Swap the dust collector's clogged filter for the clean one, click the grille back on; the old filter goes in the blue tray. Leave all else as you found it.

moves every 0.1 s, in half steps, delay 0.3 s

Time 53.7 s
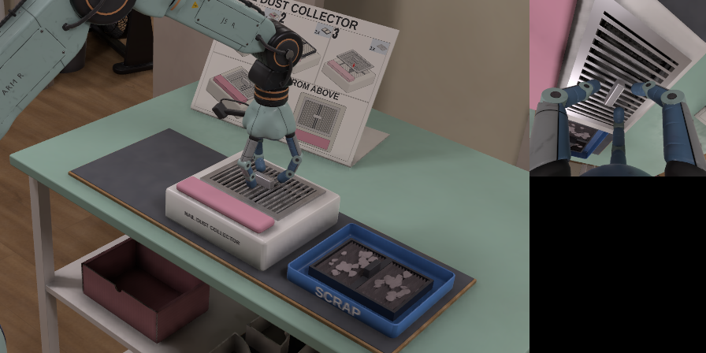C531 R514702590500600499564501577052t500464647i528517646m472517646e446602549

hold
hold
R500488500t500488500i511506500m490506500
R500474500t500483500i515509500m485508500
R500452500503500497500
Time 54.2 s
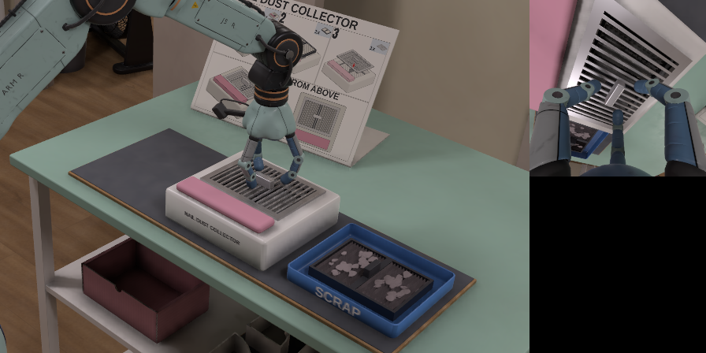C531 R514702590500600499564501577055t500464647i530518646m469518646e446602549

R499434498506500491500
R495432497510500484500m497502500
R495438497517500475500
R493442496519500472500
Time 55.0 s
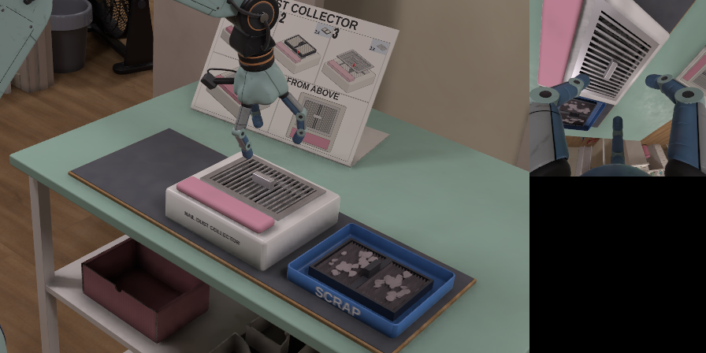C531 R514679590523596514561474575089t500447647i545526646m454526647e430585538

R487446493519500472500
R487448493519500472500
R488448491519500472500
R486446490519500472500
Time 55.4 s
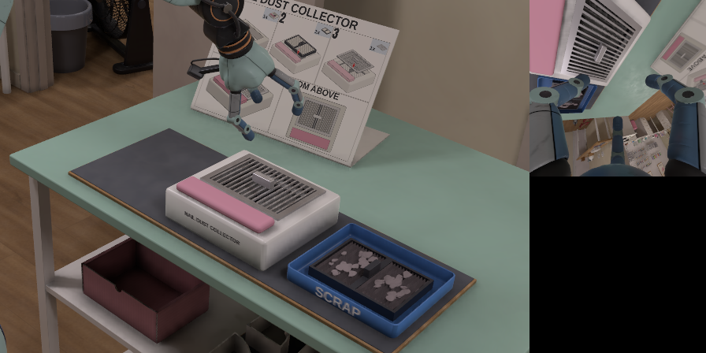C531 R512667589543586528553451569089t500447647i545526646m454526647e416577530

R486446490517500475500
R490456491510500484500
R495470495504500493500
R498486500
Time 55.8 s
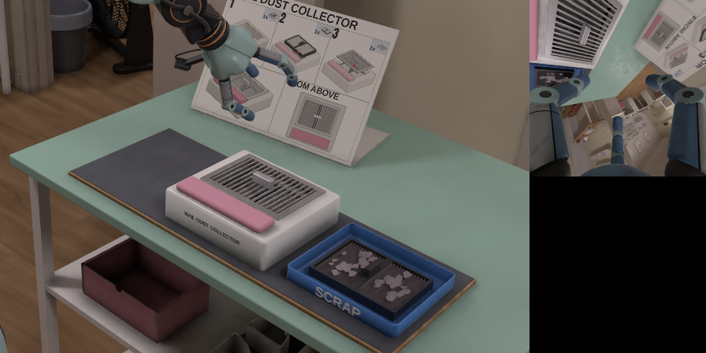C531 R510655587559571539541432561089t500447647i545526646m454526647e404573523

hold
hold
hold
hold
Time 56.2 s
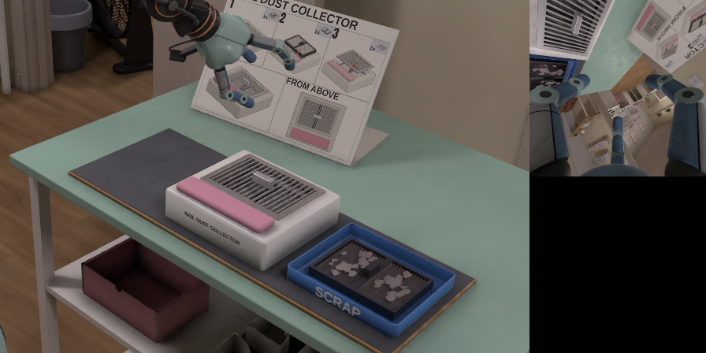C531 R509651587561568540539430560089t500447647i545526646m454526647e401572521

hold
hold
hold
hold
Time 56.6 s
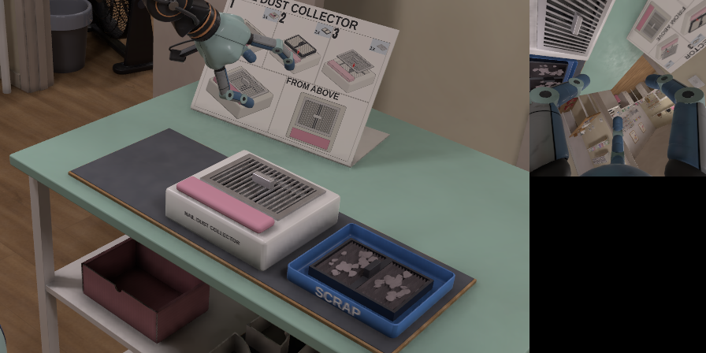C531 R509651587561568540539430560089t500447647i545526646m454526647e401572521

hold
hold
hold
hold
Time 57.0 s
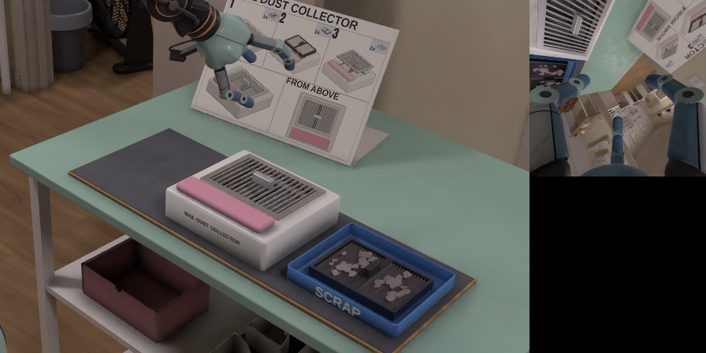C531 R509651587561568540539430560089t500447647i545526646m454526647e401572521

done
